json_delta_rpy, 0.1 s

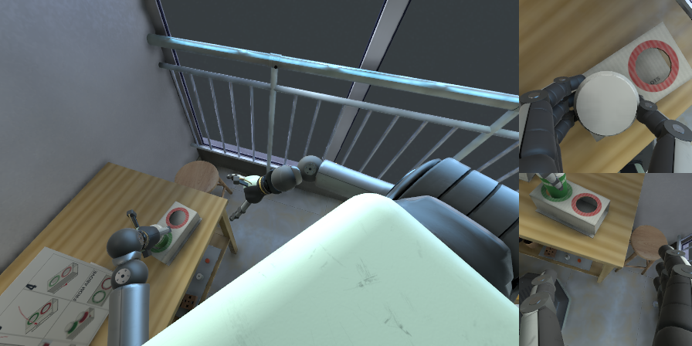R 468 -169 169, 49 51 -70, 82 -54 18, 126, tips 0 -75 145, 23 74 147, 0 74 147, -23 74 147. L 525 133 101, 42 -6 -90, -15 -99 0, 61, tips 0 42 145, 23 -33 147, 0 -37 146, -23 -31 146. Base. Camera 114 -41 841, 48 -32 -82, -55 -83 0

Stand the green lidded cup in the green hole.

{"left": {"position": {"x": -0.3, "y": 0.2, "z": -5.1}, "grip": 0.37}}
